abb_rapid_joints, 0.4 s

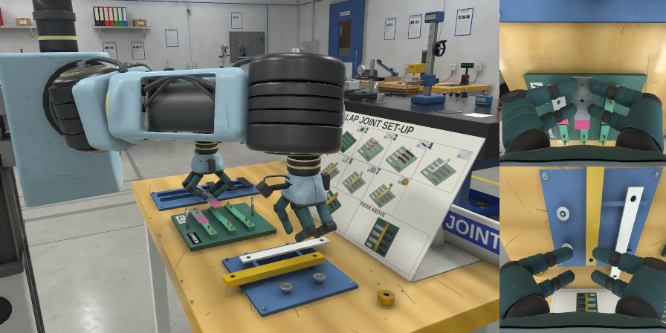R joints 99 62 -110 120 87 -78 -27, 406 -233 87, 0 0 -100, 9 100 0, 22, tips 19 -19 109, 19 19 109, -19 19 109, -19 -19 109. L joints 91 50 -109 122 -99 75 69, 377 157 46, -1 1 -100, 100 -9 -1, 14, tips 19 15 109, 19 -16 109, -19 -16 109, -19 15 109. Torso joints 673. Base. Camera 6 -778 425, 45 85 -28, 88 -48 -2
T_ROB_R: MoveAbsJ [99.3,62.5,-110.3,120.4,87.4,-77.5,-27.5], vmax, fine, tool0;
T_ROB_R: g_MoveTo 21.6;
T_ROB_R: Set_thumb [18.6,-18.8,109.3];
T_ROB_R: Set_index [18.6,19.0,108.9];
T_ROB_R: Set_middle [-18.6,19.0,108.9];
T_ROB_R: Set_ring [-18.6,-19.0,108.9];
T_ROB_L: MoveAbsJ [91.2,49.6,-109.3,122.3,-99.3,74.7,68.6], vmax, fine, tool0;
T_ROB_L: g_MoveTo 14.0;
T_ROB_L: Set_thumb [18.5,14.6,108.7];
T_ROB_L: Set_index [18.6,-15.6,108.9];
T_ROB_L: Set_middle [-18.6,-15.5,109.0];
T_ROB_L: Set_ring [-18.6,14.6,108.8];
Set_torso [672.6];
Set_base [0.0,0.0,0.0];

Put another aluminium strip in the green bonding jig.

T_ROB_R: MoveAbsJ [99.3,62.6,-110.3,120.4,87.4,-77.5,-27.5], vmax, fine, tool0;
T_ROB_R: g_MoveTo 21.8;
T_ROB_R: Set_thumb [18.6,-19.0,109.4];
T_ROB_R: Set_index [18.6,19.5,109.3];
T_ROB_R: Set_middle [-18.6,19.5,109.3];
T_ROB_R: Set_ring [-18.6,-19.5,109.3];
T_ROB_L: MoveAbsJ [88.5,44.0,-109.1,119.3,-100.9,73.0,71.9], vmax, fine, tool0;
T_ROB_L: g_MoveTo 0.0;
T_ROB_L: Set_thumb [18.5,10.4,105.8];
T_ROB_L: Set_index [18.6,-8.8,104.8];
T_ROB_L: Set_middle [-18.6,-8.6,104.9];
T_ROB_L: Set_ring [-18.6,8.5,104.7];
Set_base [-0.1,-0.1,0.0];
